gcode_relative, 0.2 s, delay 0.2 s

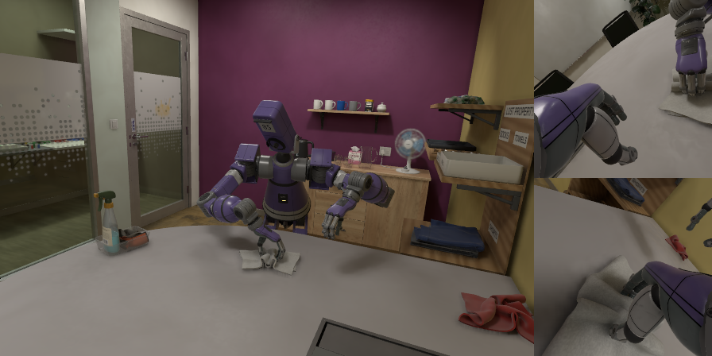R 520 20 19, 9 3 -100, -16 99 2, 44, tips 15 17 124, 21 76 125, 4 76 125, -12 73 121. L 560 253 164, 8 -6 -100, -78 61 -9, 47, tips 15 -16 124, 21 -78 125, 4 -78 125, -12 -78 121. Base. Camera 1699 204 617, -96 -17 -22, -19 98 4

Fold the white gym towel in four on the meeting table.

T1 G91 G1 X0.1 Y1.3 Z0.9 A0.0 B0.0 C0.0 S61.8
T1 M100 (thumb) 0.3 -2.3 -0.1
T1 M100 (index) 1.0 2.3 0.0
T1 M100 (middle) 0.0 2.6 -0.1
T1 M100 (ring) 0.0 2.7 0.0
